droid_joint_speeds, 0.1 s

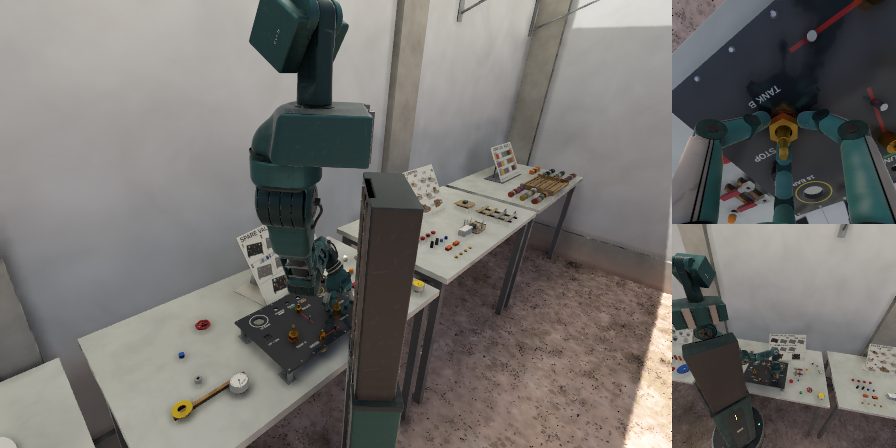R joints 97 25 63 -39 -96 -80, -37 -410 81, 1 0 -100, 95 -31 1, 35, tips 0 -26 152, 22 13 152, -22 13 152. Torso joints 837. Base. Camera -4 644 899, -2 -91 -42, -100 0 4

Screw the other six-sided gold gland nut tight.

[0.06, -0.51, 0.78, 0.23, 1.16, -1.84, 0.75, 0.000, 0.000, 0.000, 0.000, 0.000, 0.000, 0.000, 0.000, 0.000, 0.000, 0.000, 0.000, 0.00]
